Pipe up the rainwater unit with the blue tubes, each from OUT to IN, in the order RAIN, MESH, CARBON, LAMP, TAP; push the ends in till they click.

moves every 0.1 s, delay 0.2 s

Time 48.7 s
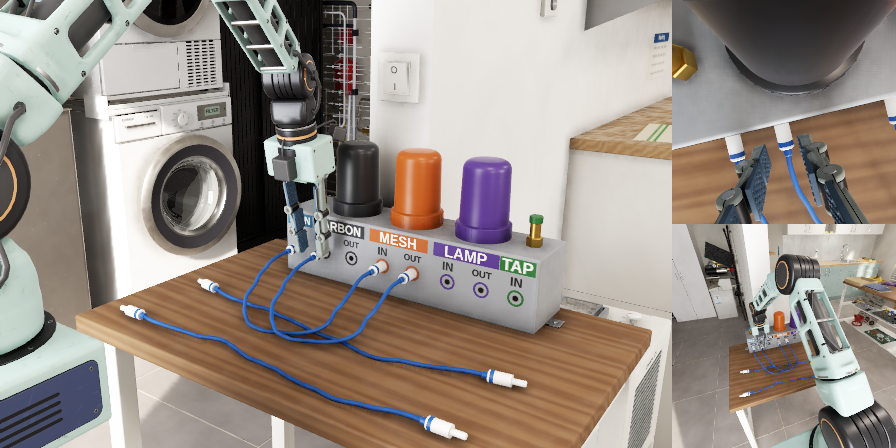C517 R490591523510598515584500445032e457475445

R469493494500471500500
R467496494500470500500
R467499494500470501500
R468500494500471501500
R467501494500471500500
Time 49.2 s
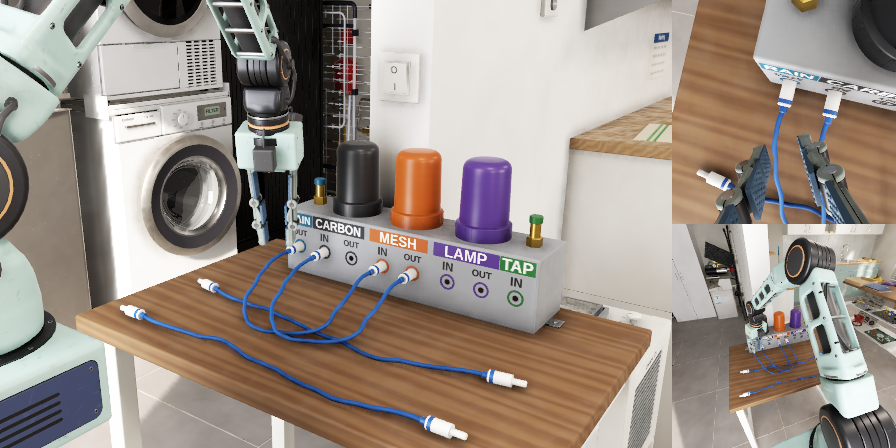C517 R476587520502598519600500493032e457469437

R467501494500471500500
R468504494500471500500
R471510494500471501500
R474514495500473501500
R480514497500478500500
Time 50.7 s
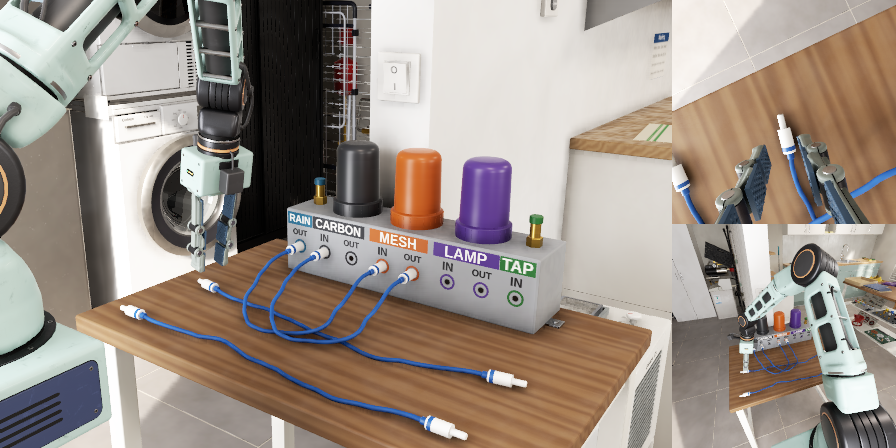C517 R450596515486598513571501570032e464472436

R501516500
R499513501500500500500
R500512500
R501509500
R500504500
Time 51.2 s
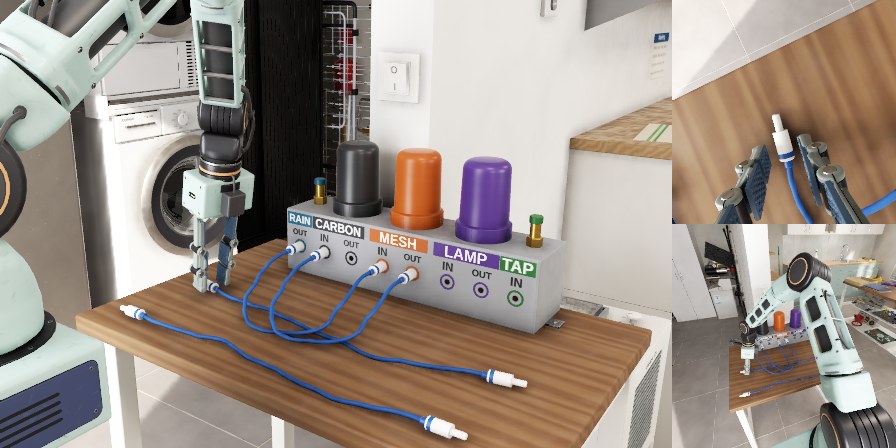C517 R451605515486598513572501570032e465477440

hold
hold
R500502500500500500490
R500502500500500500490
R500502500500500500490
R500502500500500500476
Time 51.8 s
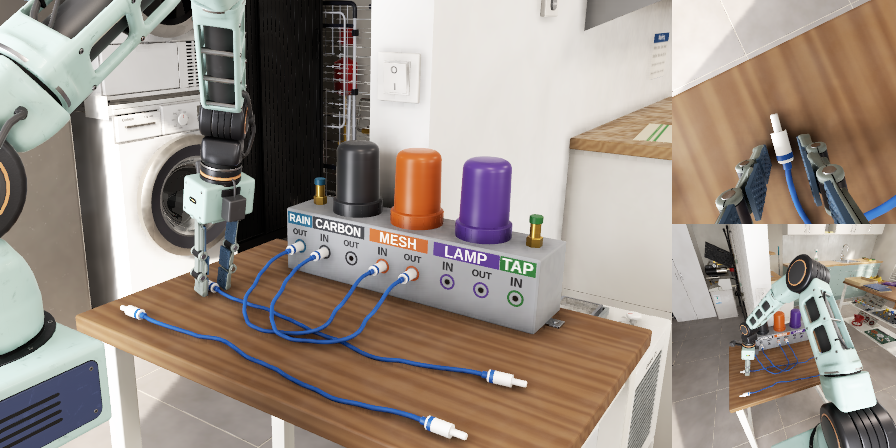C517 R451606515487598514572500570029e465478441

hold
hold
hold
hold
hold
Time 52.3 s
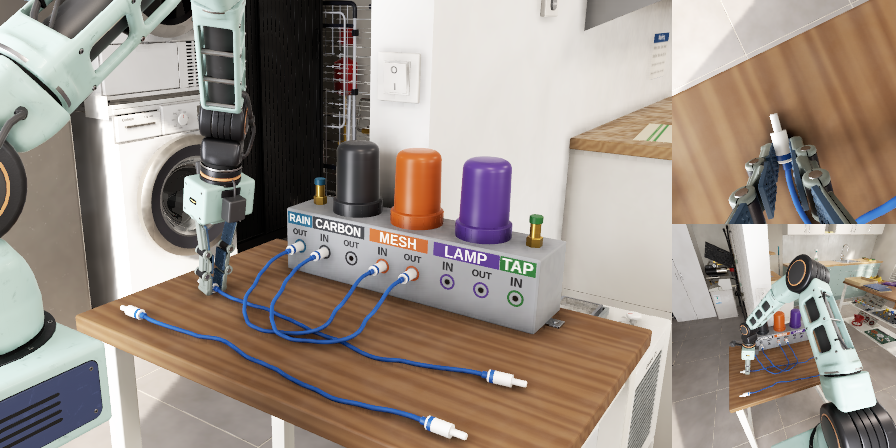C517 R451606515487598514572500570014e465478441

hold
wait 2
R502494500500504500500
R505486499500509500500
R513477497500517500500
R523473495499524500500
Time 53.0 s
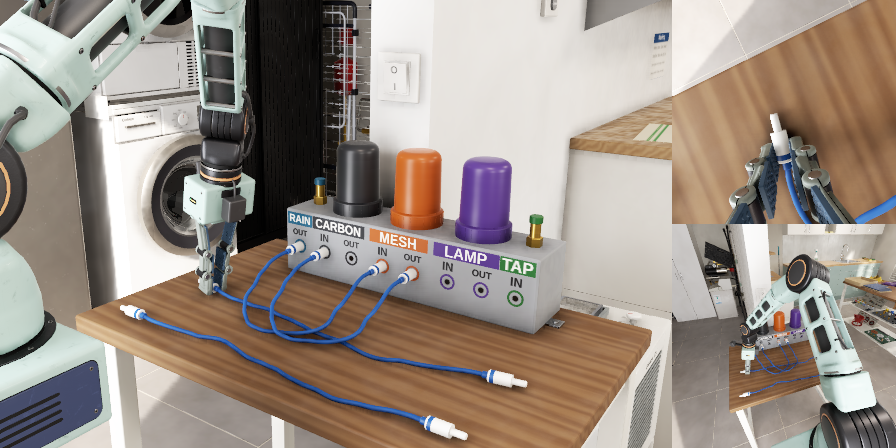C517 R451606515487598514573500568014e465477441

R530475494499528500500
R533479494500529500500
R537487494500529500500
R540494494500529500500
R541497495500530500500
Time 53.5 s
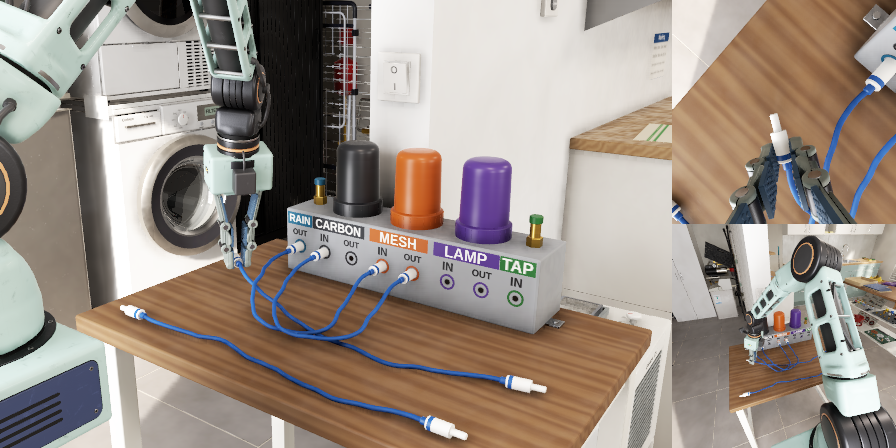C517 R464593512494598518595500530014e460468433

R541497495500529499500
R541498495499529499500
R540501495499529500500
R536508496500527499500
R530514499501525499500
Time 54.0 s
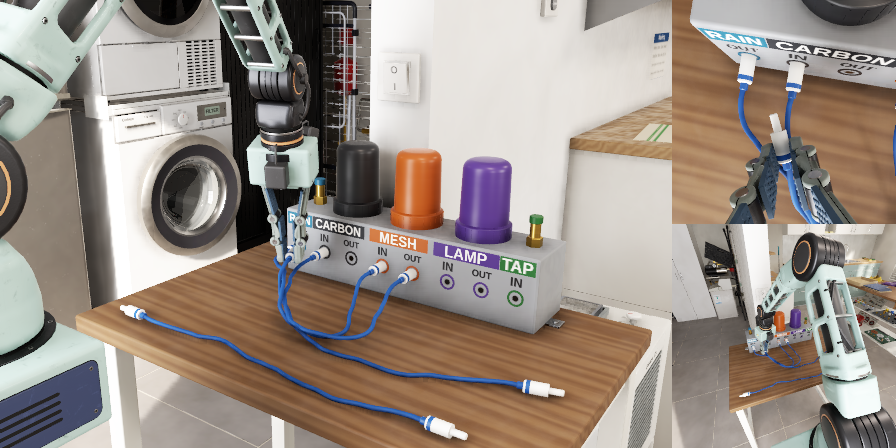C517 R486591510504598518597500476014e459467433

R521513504500517499500e506513511
R514507507500509499500e506511508
R508502505e502506505
R501500502500501500500e500501502
Re500500501
